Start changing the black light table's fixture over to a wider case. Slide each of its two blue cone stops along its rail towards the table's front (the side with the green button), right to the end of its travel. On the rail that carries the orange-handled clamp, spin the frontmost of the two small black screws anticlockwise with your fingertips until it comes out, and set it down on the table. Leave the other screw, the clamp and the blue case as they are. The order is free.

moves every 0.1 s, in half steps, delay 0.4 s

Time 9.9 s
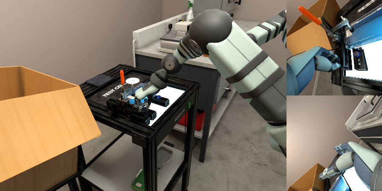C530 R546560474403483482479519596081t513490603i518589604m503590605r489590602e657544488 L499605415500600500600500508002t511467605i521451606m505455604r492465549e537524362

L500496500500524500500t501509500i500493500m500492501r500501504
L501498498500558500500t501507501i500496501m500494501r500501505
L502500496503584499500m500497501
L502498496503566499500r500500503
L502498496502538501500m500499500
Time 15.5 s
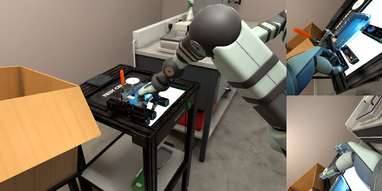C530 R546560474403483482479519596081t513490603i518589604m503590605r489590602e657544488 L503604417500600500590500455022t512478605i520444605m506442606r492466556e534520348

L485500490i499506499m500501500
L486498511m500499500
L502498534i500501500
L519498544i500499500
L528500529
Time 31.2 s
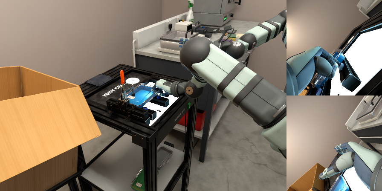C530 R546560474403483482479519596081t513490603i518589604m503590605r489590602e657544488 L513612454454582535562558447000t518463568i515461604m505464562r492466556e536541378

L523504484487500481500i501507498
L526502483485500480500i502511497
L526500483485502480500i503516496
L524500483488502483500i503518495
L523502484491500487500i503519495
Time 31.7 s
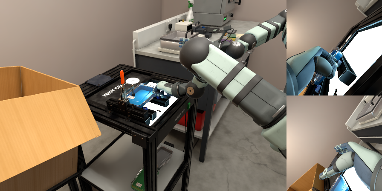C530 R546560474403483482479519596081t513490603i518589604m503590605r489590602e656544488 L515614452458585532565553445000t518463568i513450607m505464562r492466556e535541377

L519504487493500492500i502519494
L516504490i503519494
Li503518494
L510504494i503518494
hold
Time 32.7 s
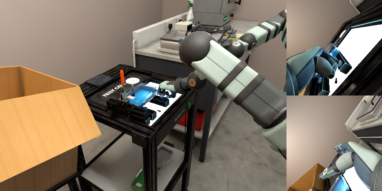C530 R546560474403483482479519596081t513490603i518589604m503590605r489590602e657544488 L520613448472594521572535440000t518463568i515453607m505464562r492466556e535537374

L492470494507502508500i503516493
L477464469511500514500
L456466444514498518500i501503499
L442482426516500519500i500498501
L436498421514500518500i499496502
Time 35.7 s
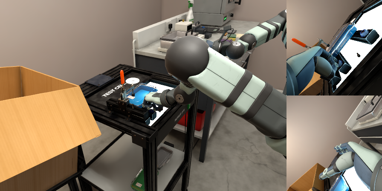C530 R546560474403483482479519596081t513490603i518589604m503590605r489590602e657544488 L505613425472593522572536440000t518463568i513453606m505464562r492466556e524533349

L492484507501502503500i503518492
L499468502505502507500
L510442494507500508500e510478483
L518424486507500508500i500499500
L527420475506500510500i498492503
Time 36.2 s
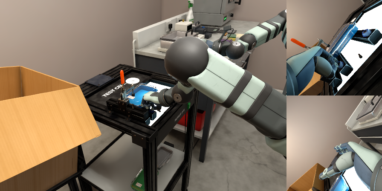C530 R546560474403483482479519596081t513490603i518589604m503590605r489590602e657544488 L503613426472594521572535440000t518463568i515461604m505464562r492466556e524533349

L537422464506500510500i498491504
L548424456506500510500i499493503
L547434454507498508500
L531460468505498504500i500499500
hold
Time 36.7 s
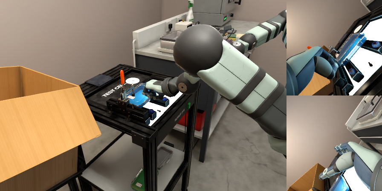C530 R546560474403483482479519596081t513490603i518589604m503590605r489590602e657544488 L506598424466590527569543442000t518463568i516467601m505464562r492466556e528526343

Li500499501
Li500499500
hold
Li499498501
L504498497i500501500
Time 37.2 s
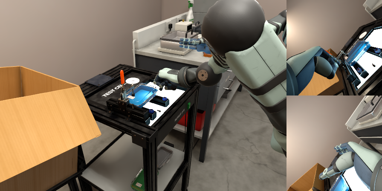C530 R546560474403482482479519596081t513490603i518589604m503590605r489590602e657544488 L514584416460586531566550445000t518463568i515462604m505464562r492466556e537516337

L504498497i500501500
Li500500501
hold
hold
Lt499500502i499497501m500500501
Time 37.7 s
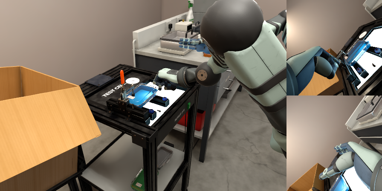C530 R546560474403483482479519596081t513490603i518589604m503590605r489590602e657544488 L514584416460587530567550444000t518463568i514460605m505464562r492466556e537516337

Lt499501513i499485504m500499510r500501504
Lt497515531i499469504m499488529r499499520
Lt496538534i501461501m498469539r498477542
Lt496543522i503465497m499451531r498454542
Lt498534507i502477496m499457515r499446525
Lt499518499i503487497r500467507
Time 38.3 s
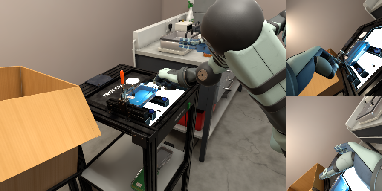C530 R546560474403483482479519596081t513490603i518589604m503590605r489590602e657544488 L514584416460587530567550444000t517463575i514453607m505464568r492467558e537515337

Lm500490499r500485498
Lr500493498
hold
hold
hold
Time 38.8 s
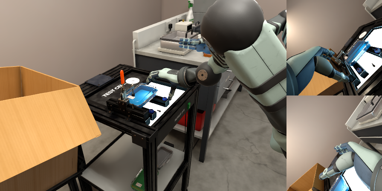C530 R546560474403483482479519596081t513490603i518589604m503590605r489590602e657544488 L514584416460587530567550444081t513509604i517413605m503412606r490416604e537515337

hold
hold
hold
hold
hold
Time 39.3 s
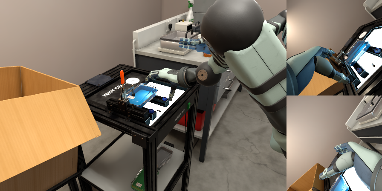C530 R546560474403483482479519596081t513490603i518589604m503590605r489590602e657544488 L514584416460587530567550444081t513510603i518412604m503410605r490410602e537515337

hold
hold
hold
hold
hold
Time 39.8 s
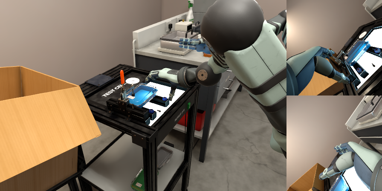C530 R546560474403483482479519596081t513490603i518589604m503590605r489590602e657544488 L514584416460587530567550444081t513510603i518412604m503410605r490410602e537515337

done
